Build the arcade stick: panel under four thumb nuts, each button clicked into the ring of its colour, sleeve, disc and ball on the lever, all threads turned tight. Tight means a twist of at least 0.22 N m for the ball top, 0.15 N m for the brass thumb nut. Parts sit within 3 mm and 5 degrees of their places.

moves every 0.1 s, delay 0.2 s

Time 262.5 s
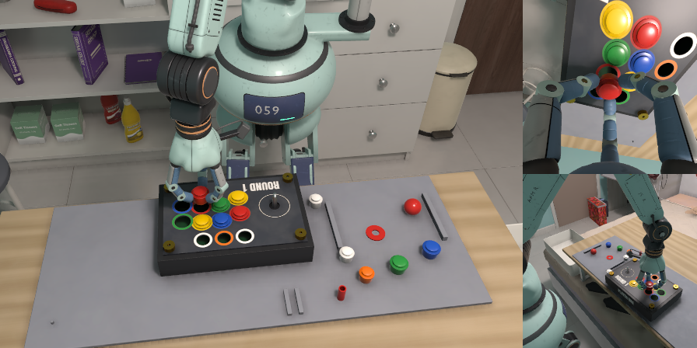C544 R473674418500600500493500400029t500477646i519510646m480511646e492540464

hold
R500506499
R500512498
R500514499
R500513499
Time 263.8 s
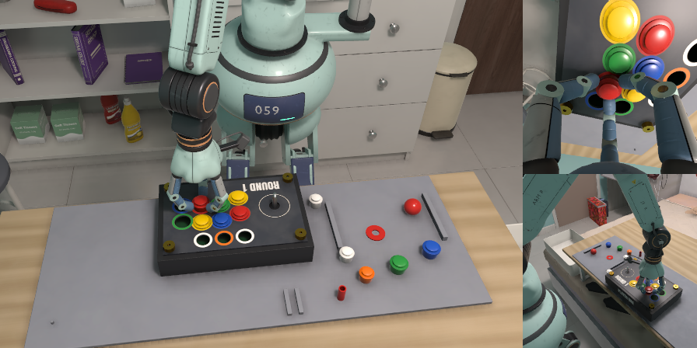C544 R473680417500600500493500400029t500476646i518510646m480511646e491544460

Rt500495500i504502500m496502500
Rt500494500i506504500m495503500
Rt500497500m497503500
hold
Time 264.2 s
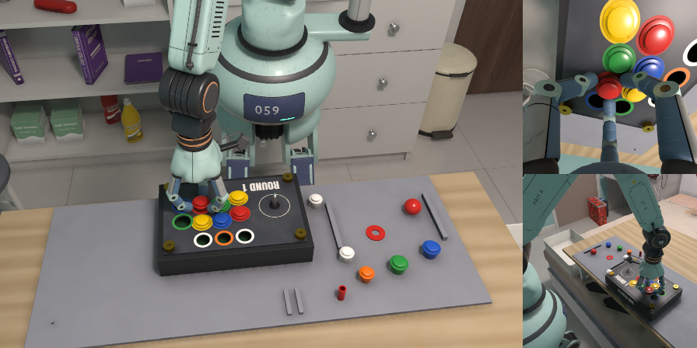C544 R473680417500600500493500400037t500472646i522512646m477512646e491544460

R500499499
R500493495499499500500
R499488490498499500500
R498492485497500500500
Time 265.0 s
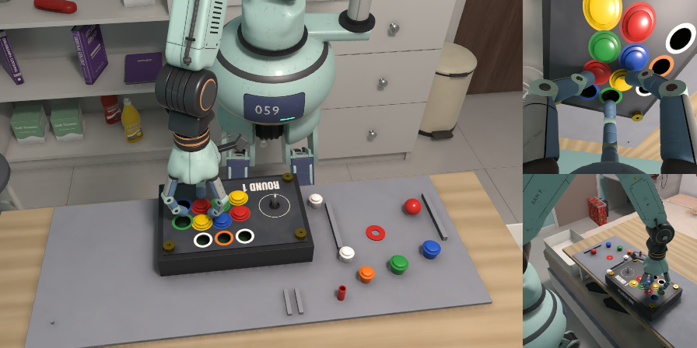C544 R472678411500600496494496400043t500470646i526515646m474515646e491545459

R500518499t500499502
R500518497
Rt500496505
hold
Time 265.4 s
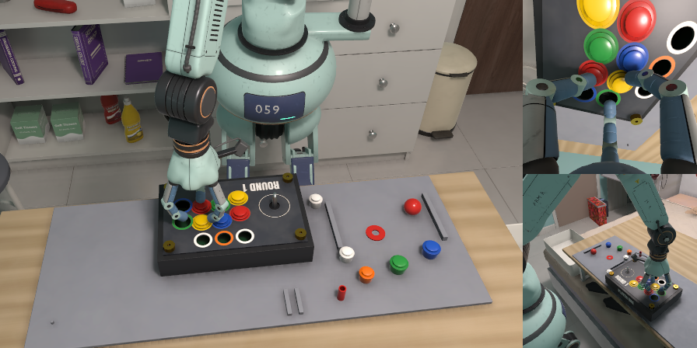C544 R472679411500600498494498400042t500473643i526515646m474515646e490546458

Rt500495506
R500515496t500494506
R500505496t500494506
R502495496t500493506
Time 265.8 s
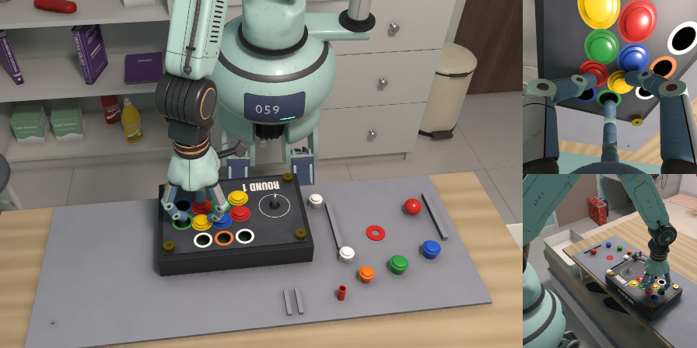C544 R472679411500600500494500400042t500473644i526515646m474515646e490546458

R512491496
R524489496498499500500t500498501
R540492492499498500500t500503497
R552497489499498500500
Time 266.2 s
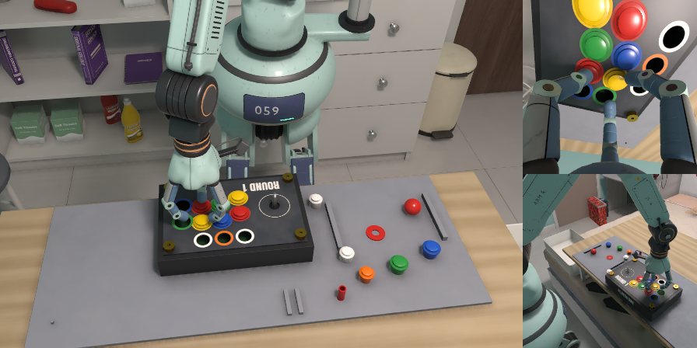C544 R475676410500600497494497400046t500466650i526515646m474515646e494543460

R558500488500498500500t500503497
R558500488501498500500
R558501488501497500500
R559501488500497499500
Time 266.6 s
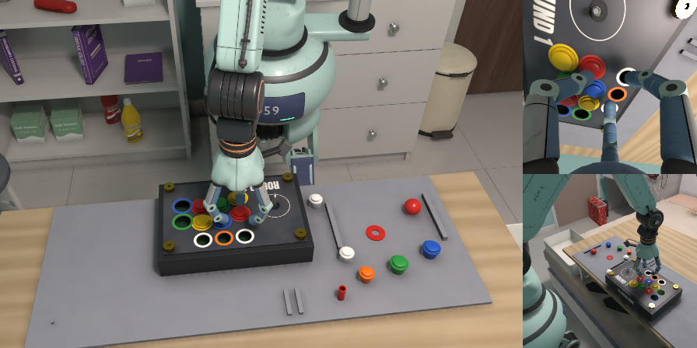C544 R497675405499600497497497400044t500470647i526515646m474515646e505543458

R559501488500497499500
R559500488
R559500488501498499500
R558501488501497499500
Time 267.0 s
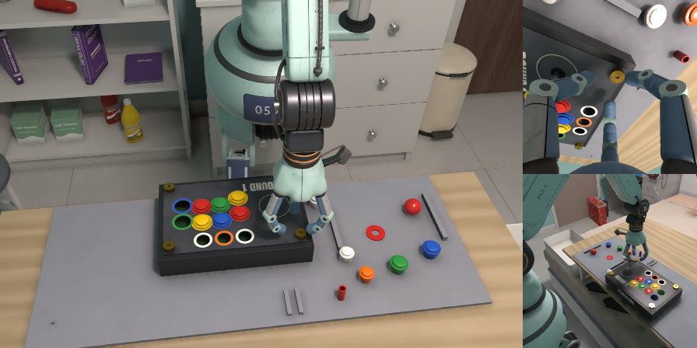C544 R523675400499600498501498400043t500470646i526515646m474515646e517546456

R558501488501497499500
R558503488
R553511489500498499500
R545519491500498500500
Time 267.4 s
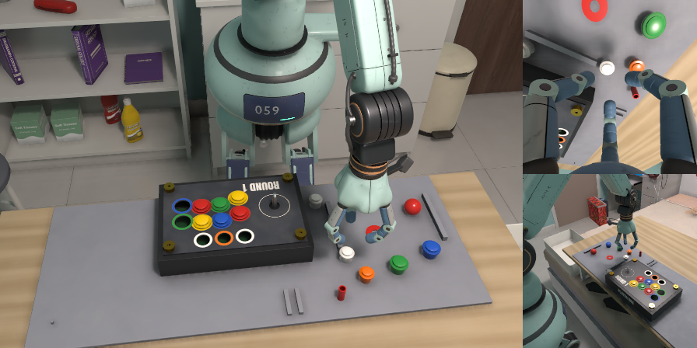C544 R548675394500600500505500400043t500470646i526515646m474515646e529553452

R528524494500498500500
R511523498
R502515500
hold
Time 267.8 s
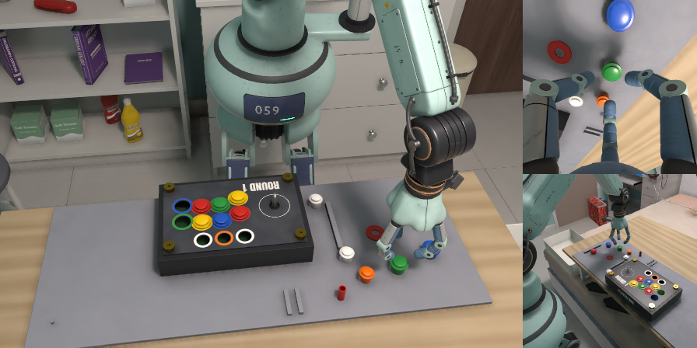C544 R564683391499600500508500400043t500470646i526515646m474515646e537562448

hold
hold
R498506499
R497512499
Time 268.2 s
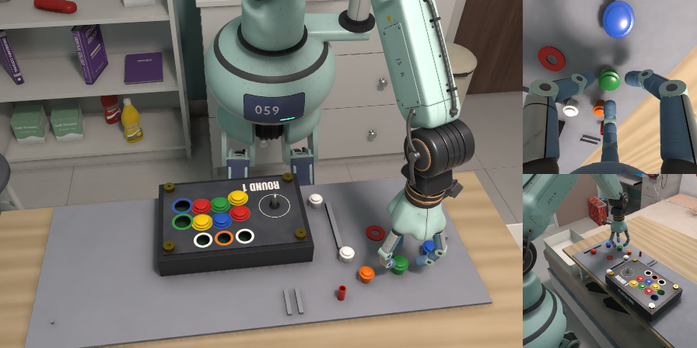C544 R564686391499600500508500400043t500470646i526515646m474515646e537563448

R498514500
R500511500
R500507500
hold
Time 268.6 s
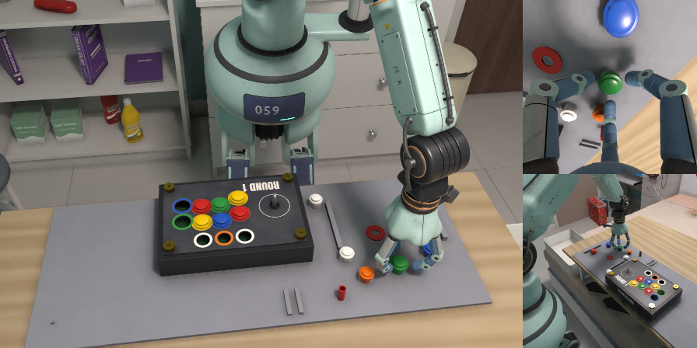C544 R563690391500600500508500400043t500470646i526515646m474515646e538565446

hold
hold
Rt500505500i496498500m504498500
hold
Rt500505500m504498500
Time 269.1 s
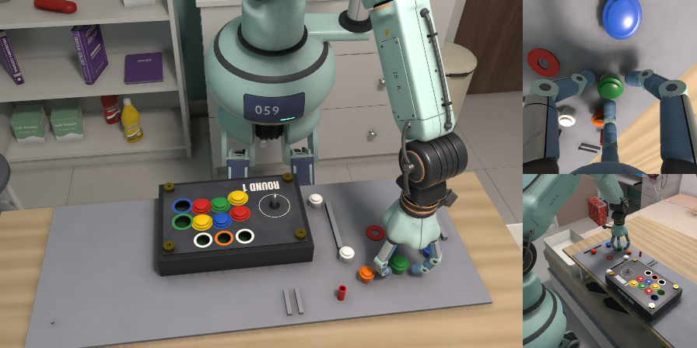C544 R563692391500600500508500400042t500471646i525515646m475515646e538566445

Rt500505500i496498500m504498500
Rt500505500i497498500m504498500
Rt500505500i497498500m504498500
Rt500501499i499499499m501499499
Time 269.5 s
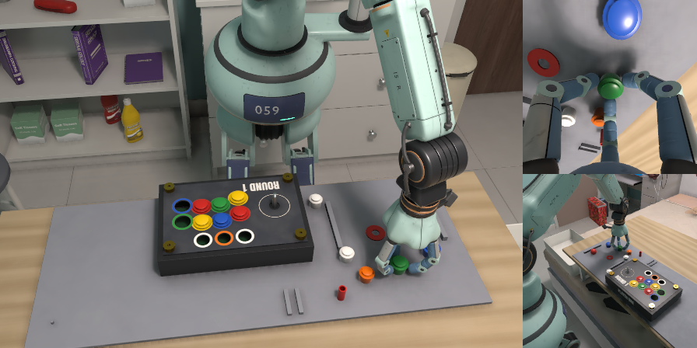C544 R563692391500600500508500400032t500477647i521513647m479512647e538566446

Rt500504498i494496498m505496498
Rt500507496i490494495m509494495
Rt500509496i489493495m511493495
R500492500
R500479500500502500500t500508497i491494496
R494466501500504500500
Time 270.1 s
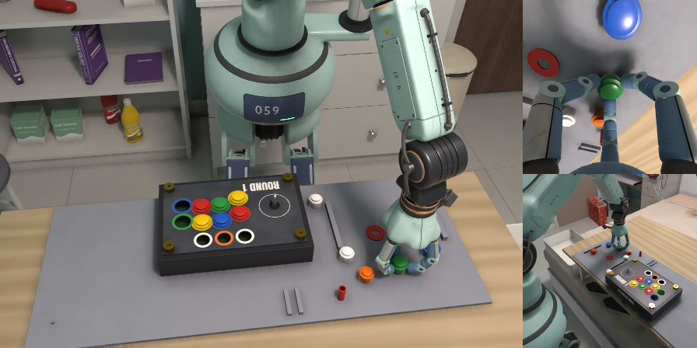C544 R563691391500600500508500400029t500478646i520512646m480511646e538566446

R484456503500504500500
R469461505500505500500
R453478508501505500500
R442491509501506500500
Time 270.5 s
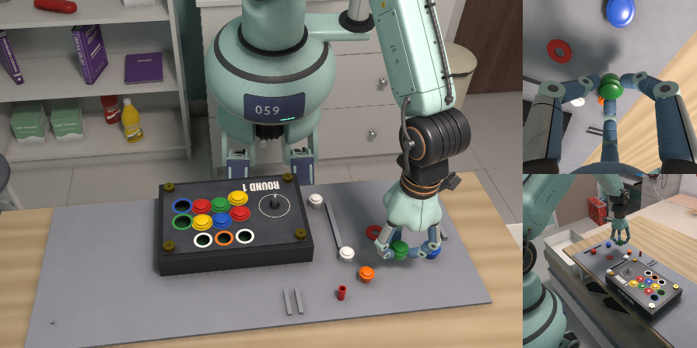C544 R559676392500600499503499400029t500478646i520511646m481511646e532554452

R439497510500506500500
R440498510500506500500
R441498510501506500500
R439498510501507501500
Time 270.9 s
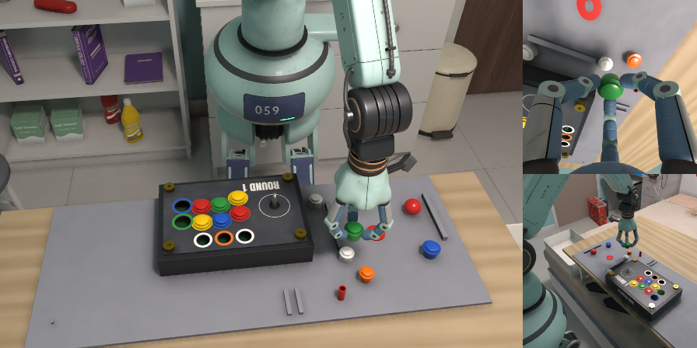C544 R538672395500600500495500400029t500478646i520511646m481511646e522548455

R439499510500507501500
R441499510500506501500
R440499511500506501500
R441498510500505501500
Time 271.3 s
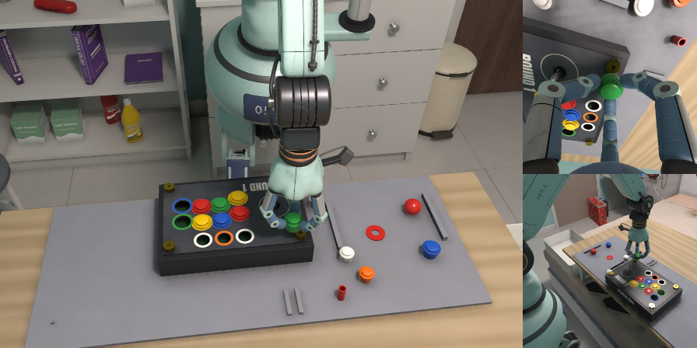C544 R508671400501600500484500401029t500478646i520511646m481511646e507543458

R440498510500505501500
R441499510500505501500i490495496
R443501510501505500500
R452505508501504500500
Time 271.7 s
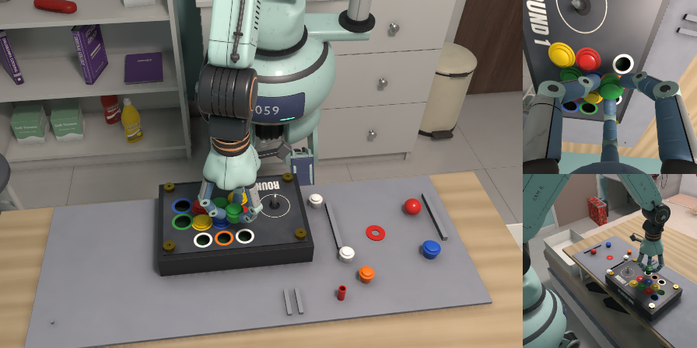C544 R483671405500600500476500403029t500478646i520511646m481511646e495542460

R469511505500502501500
R484512503
hold
R500502500
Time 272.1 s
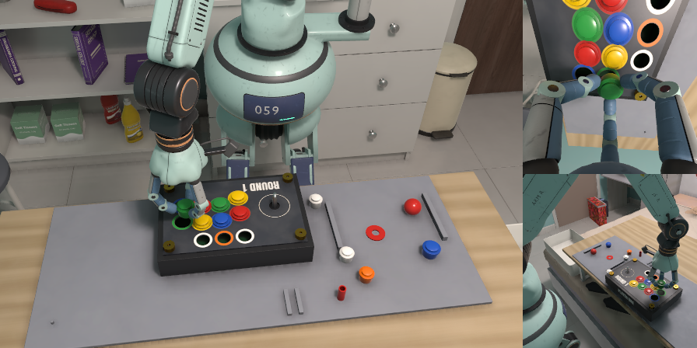C544 R465674408501600500472500404029t500478646i519512646m481511646e488545459

hold
hold
R501505500
R501511500
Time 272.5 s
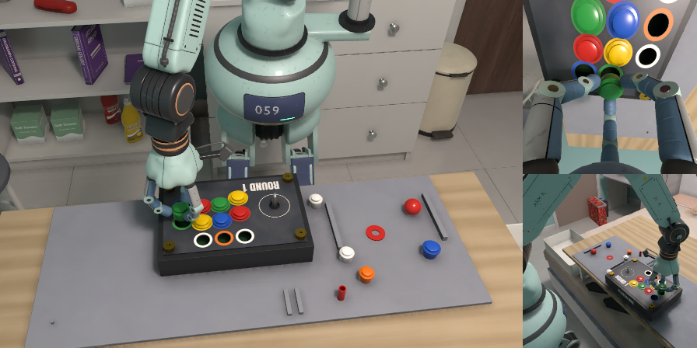C544 R464675408500600500472500404029t500478646i519512646m481511646e488545459

R500514500
R500513500
R500508500
hold
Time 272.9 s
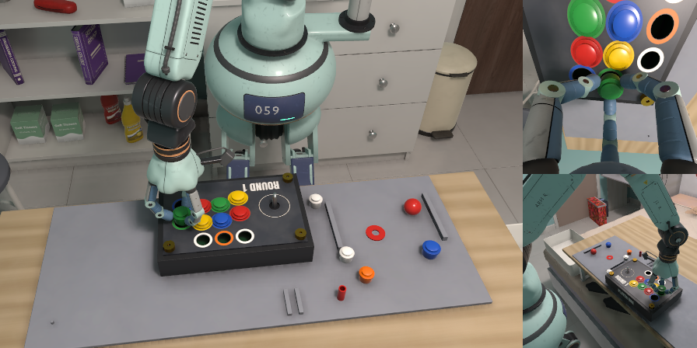C544 R465679408500600500472500404029t500478646i519512646m481511646e487548456

R500500500
hold
Rt500506498i493496497m508495497
Rt500502499i498499499m503498499
Rt500499500i501501500m499501500
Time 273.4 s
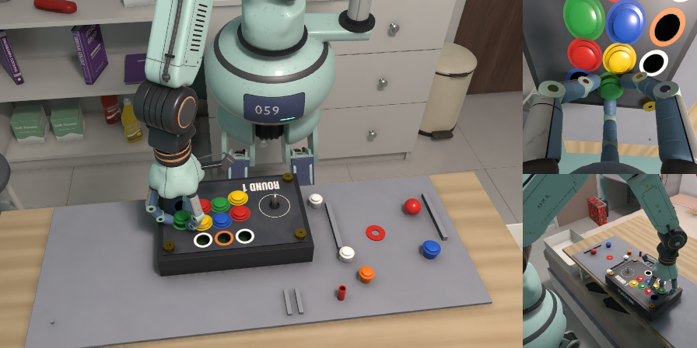C544 R465681408500600500472500404029t500478646i519512646m481511646e487549456

Rt500497500i503502500m497502500
Rt500495500i504502500m496502500
Rt500494500i505503500m495503500
Ri503502500m496502500
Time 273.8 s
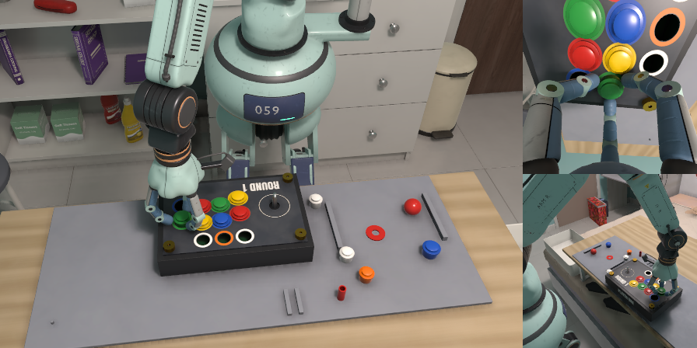C544 R465680408500600500472500404034t500476646i522513646m478513646e487549456

hold
R500499499
R499493494
R497488489
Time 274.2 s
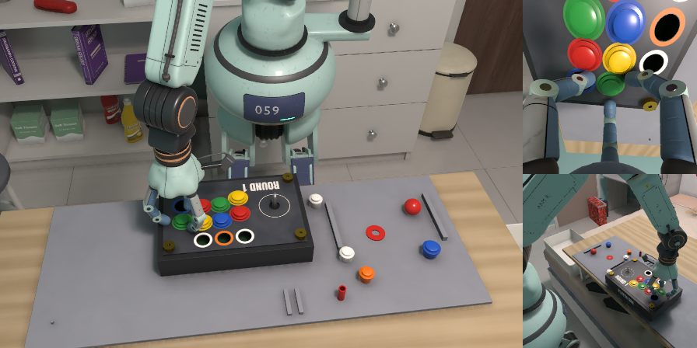C544 R465680408500600500472500404043t500471646i525515646m474515646e487549456

R495493484i501500500
R494501482
R496510488
R499514496
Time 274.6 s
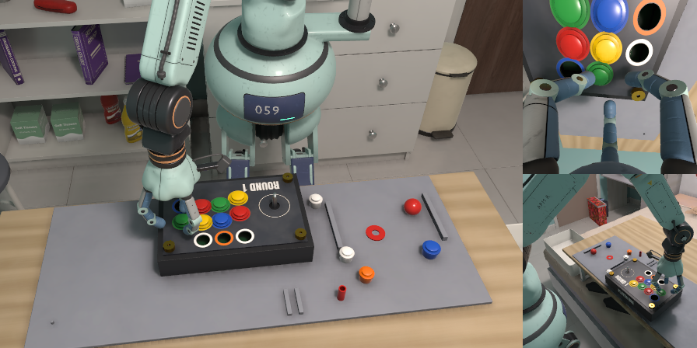C544 R463678402500600500472500404044t500471646i526515646m474515646e486550455

R500516500t500500501
R500519499
R499518498
Rt500497504
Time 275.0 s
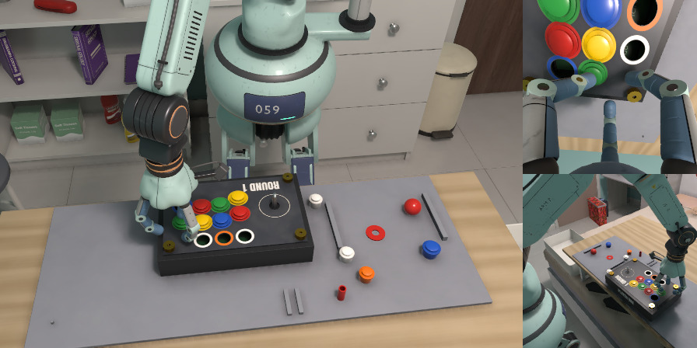C544 R463679402501600502472502404043t500472644i526515646m474515646e485552453

hold
Rt500496505
R500515498
R499505498t500496505
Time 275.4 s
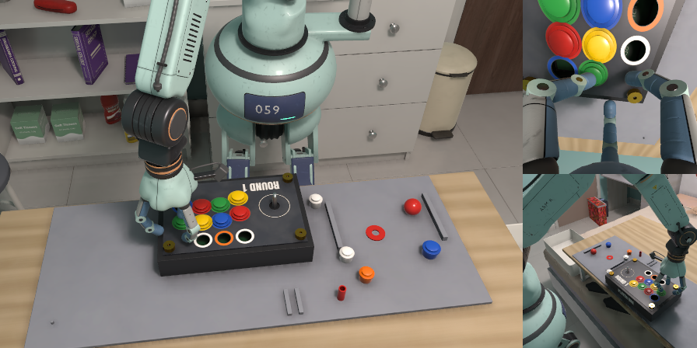C544 R463679402501600503472503404043t500472644i526515646m474515646e485553453

R501495498t500495505
R511490499
R525489500
R540492500t500502498
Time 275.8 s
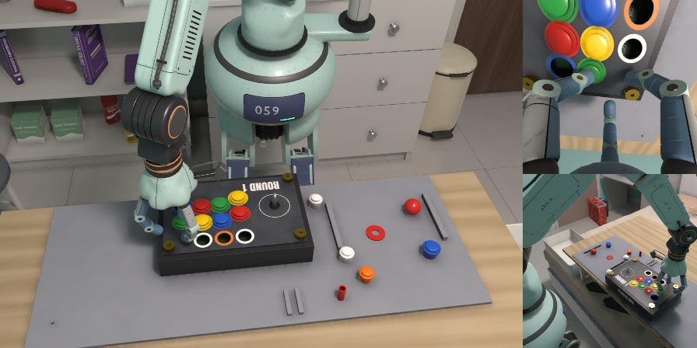C544 R464677401501600501472501404046t500467650i526515646m474515646e487550454

R552497499t500503497
R559499499
R560500500
R560500500
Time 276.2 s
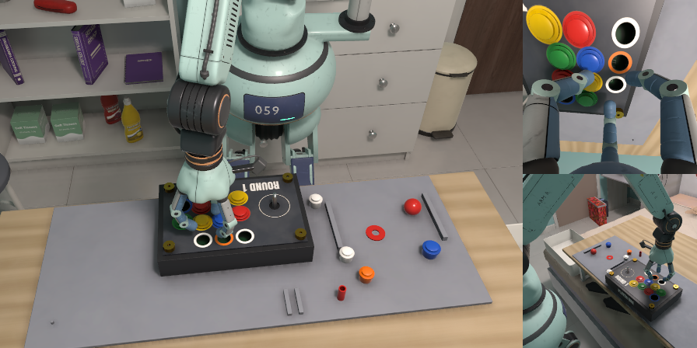C544 R485675401500600500472500404044t500470647i526515646m474515646e498546456

R560501500500499499500
R559501499
R559500499
R559500500
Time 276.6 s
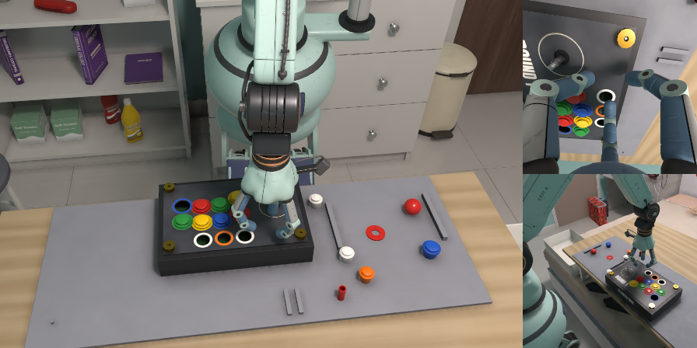C544 R511675400499600500473500404044t500470647i526515646m474515646e510546456

R558501500
R559501500500499499500
R559500499
R559500499
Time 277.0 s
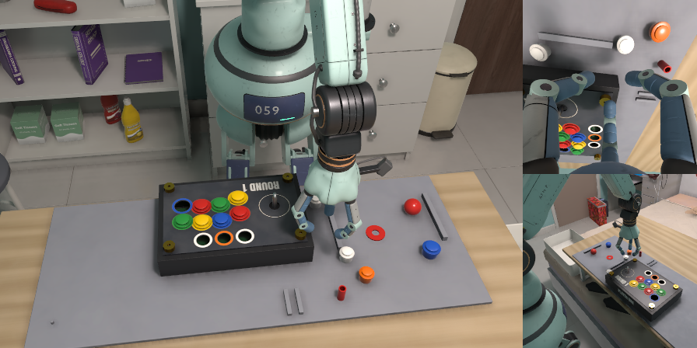C544 R533675400499600500473500404044t500470647i526515646m474515646e519547456

R559501500
R560500500
R557502500
R553510499500499499500
